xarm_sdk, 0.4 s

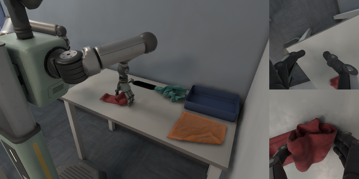R 491 -165 21, 1 4 -100, -11 -99 -4, 96, tips 0 -60 145, 23 54 147, 0 54 147, -23 55 147. L 457 303 134, 0 0 -100, 86 -51 0, 42, tips 0 31 145, 23 -103 129, 0 -29 147, -23 -103 129. Base. Camera -343 -773 726, 73 45 -52, 52 -85 -1
right.set_servo_cartesian([491.4, -165.3, 21.4, -177.7, -0.2, -6.2])
right.set_gripper_position(649)
right.move_thumb(0.0, -59.8, 144.8)
right.move_index(23.0, 54.3, 146.6)
right.move_middle(0.0, 54.3, 146.6)
right.move_ring(-23.0, 55.3, 146.8)
left.set_servo_cartesian([456.9, 303.0, 134.3, 179.9, -0.2, 59.7])
left.set_gripper_position(283)
left.move_thumb(0.0, 30.6, 145.0)
left.move_index(23.0, -102.5, 128.9)
left.move_middle(0.0, -29.0, 146.5)
left.move_ring(-23.0, -102.5, 128.9)
base.move(0.0, 0.0, 0.0)

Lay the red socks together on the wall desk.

right.set_servo_cartesian([491.3, -170.5, 26.8, -176.0, -0.4, -5.9])
right.set_gripper_position(580)
right.move_thumb(0.0, -53.7, 144.8)
right.move_index(23.0, 49.9, 146.6)
right.move_middle(0.0, 49.8, 146.6)
right.move_ring(-23.0, 50.1, 146.8)
left.set_servo_cartesian([456.7, 303.0, 134.4, 179.9, -0.2, 59.7])
left.set_gripper_position(284)
left.move_thumb(0.0, 30.8, 144.9)
left.move_index(23.0, -102.3, 129.1)
left.move_middle(0.0, -29.1, 146.4)
left.move_ring(-23.0, -102.3, 129.1)
